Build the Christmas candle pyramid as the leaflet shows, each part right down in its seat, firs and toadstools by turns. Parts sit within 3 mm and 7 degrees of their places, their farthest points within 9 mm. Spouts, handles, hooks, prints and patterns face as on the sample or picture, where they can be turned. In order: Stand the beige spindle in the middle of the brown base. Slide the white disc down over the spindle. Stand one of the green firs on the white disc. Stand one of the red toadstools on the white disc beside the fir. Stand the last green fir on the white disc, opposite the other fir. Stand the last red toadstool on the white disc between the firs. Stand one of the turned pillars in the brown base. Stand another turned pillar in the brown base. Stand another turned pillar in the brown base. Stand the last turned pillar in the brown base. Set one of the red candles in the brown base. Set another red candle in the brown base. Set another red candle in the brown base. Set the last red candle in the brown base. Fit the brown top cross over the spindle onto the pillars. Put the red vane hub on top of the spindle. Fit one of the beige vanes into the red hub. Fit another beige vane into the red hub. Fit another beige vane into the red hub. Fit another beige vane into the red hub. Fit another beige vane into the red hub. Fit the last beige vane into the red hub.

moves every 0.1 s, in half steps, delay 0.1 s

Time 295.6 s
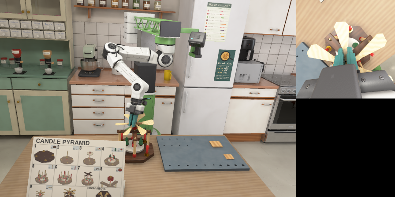C521 R491659544487595473410499543011e449565618

R500504504487498505500
R502498503477496511500
R502492503470496513500
R501490502470496513500
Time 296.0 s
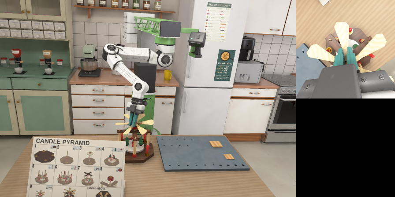C521 R492658544482591463409499542011e447571624

R501492502480498509500
hold
hold
hold
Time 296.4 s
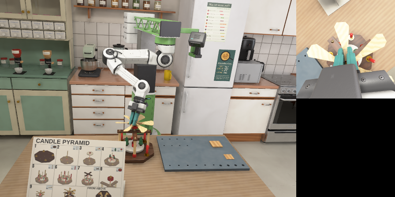C521 R492657545479586453409499541011e447575627

R499500498498502501500
R499500498497504499500
R500498500497504499500
R498498501498504501500
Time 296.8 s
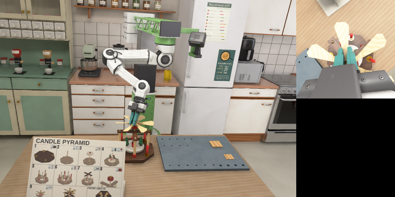C521 R492657545478585453409500542011e447576627

R498500501498504501500
R500502500
R500504500500498500500
R502504499500494500500
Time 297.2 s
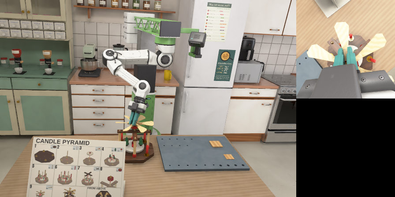C521 R491656544477585452410500543011e447577627

R502502499500492500500e498490501
R502502499500492500500
hold
R500500500
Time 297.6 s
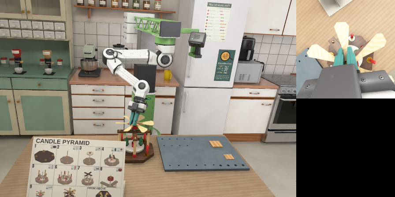C521 R492657544479585451408500539011e447575627

hold
hold
R500500500500500500510
R500500500500500500504
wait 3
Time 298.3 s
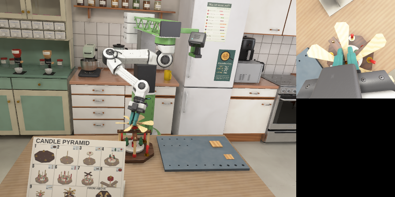C521 R492657544479585451408500539021e446575627

hold
hold
hold
R500492500
R500480500
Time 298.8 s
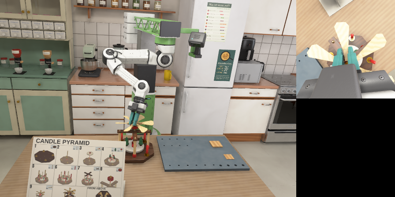C521 R492656544479585451408500539015e446575627

R500458504502500499500
R502438508508500498500
R507434517517500493500e512400497
R513446530528500488500
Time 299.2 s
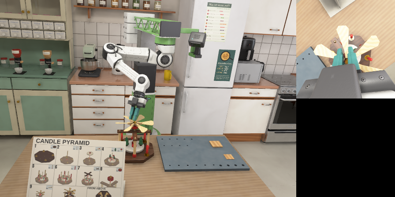C521 R492645546482588456408500539015e447561628

R516458539534500487500e521408497
R519464540535500484500e512450505
R516472535531500486500e502480508
R511480526523500491500e499496503
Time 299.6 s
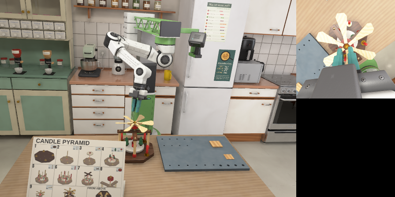C521 R496637554491597478408500539015e450548628

R507490517513500495500e500502500
Re500502500
R501500502502500499500
hold
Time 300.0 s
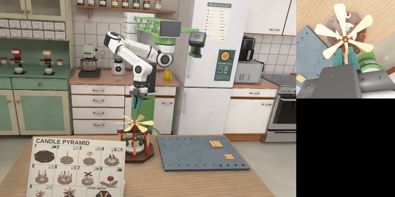C521 R497636556493599484408500539015e450548629

hold
R509492495500500500540
R522484490502500499540
R543472479500500500540e508504463
R560462472500500500540e509514448
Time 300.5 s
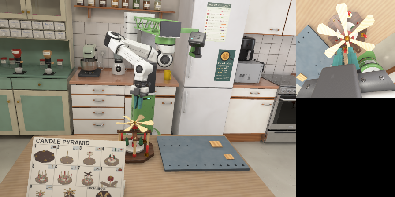C521 R499634555494599485408500539015e451547627

R570458469500500500540
R568458470500500500540
R553468476500500500540
R533480485500500500540
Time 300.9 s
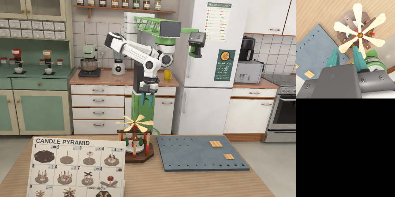C521 R514625548494599484408500539046e456546612

R515490494500500500540
R503496498500500500535
hold
hold
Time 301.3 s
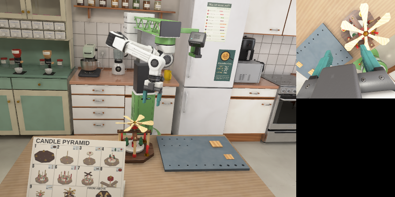C521 R517623547493599485408500539082e457545610

hold
hold
hold
hold
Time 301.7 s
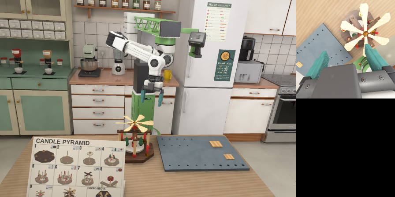C521 R517623547493599485408500539094e457545610

hold
hold
hold
hold
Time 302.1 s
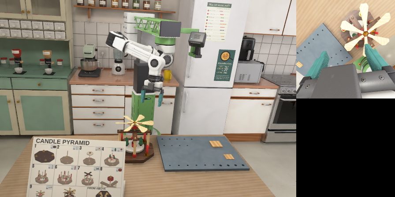C521 R517623547494599485408500539094e457545610

hold
hold
hold
hold
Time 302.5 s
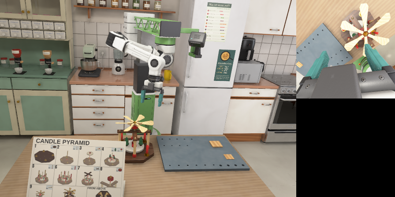C521 R517623547494599485408500539094e457545610

done
